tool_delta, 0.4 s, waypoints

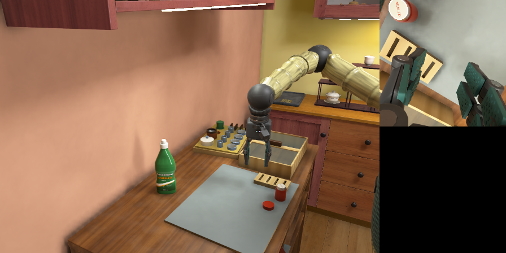R 230 529 971, 1 100 0, -97 1 23, 55. Camera 1408, -1 38 92, 100 2 0

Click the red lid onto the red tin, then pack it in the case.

R605456510500501500500
